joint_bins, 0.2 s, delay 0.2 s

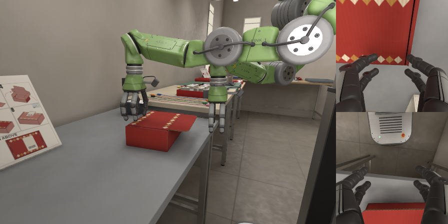R joints -36 -42 83 66 58 -142 4, 331 -6 75, -6 1 -100, 3 100 1, 100, tips 18 -58 147, 18 58 147, -18 58 146, -18 -58 147. L joints -12 30 45 25 43 -125 -36, 632 77 110, 0 0 -100, 3 100 0, 60, tips 19 38 146, 18 -38 147, -18 -38 147, -18 38 147. Torso joints 692. Base. Camera 344 706 300, 24 -94 -25, -97 -25 2

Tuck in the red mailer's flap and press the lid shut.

127 137 118 143 103 138 117 202 128 128 128 128 128 128 128 128 128 128 128 128 127 101 152 137 135 117 134 122 128 128 128 128 128 128 128 128 128 128 128 128 128 128 128 128
